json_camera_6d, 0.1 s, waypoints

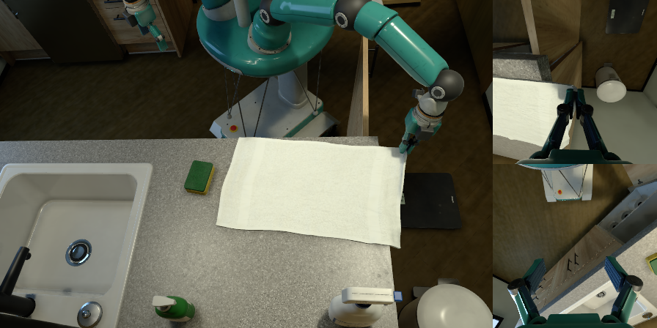R -280 -377 1121, 15 48 86, 64 62 -46, 96. L 447 -46 1024, -3 57 82, 99 13 -5, 3. Camera 1821, -15 -48 -86
{"right": {"position": [-0.280, -0.377, 1.121], "rotation": [0.754, -0.620, 0.217, 0.640, 0.618, -0.456], "gripper": 0.096}, "left": {"position": [0.447, -0.046, 1.024], "rotation": [0.139, -0.813, 0.565, 0.990, 0.131, -0.055], "gripper": 0.003}}

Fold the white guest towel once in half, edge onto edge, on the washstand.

{"right": {"position": [-0.280, -0.377, 1.121], "rotation": [0.754, -0.620, 0.218, 0.640, 0.618, -0.456], "gripper": 0.096}, "left": {"position": [0.446, -0.046, 1.024], "rotation": [0.139, -0.813, 0.565, 0.990, 0.131, -0.055], "gripper": 0.000}}
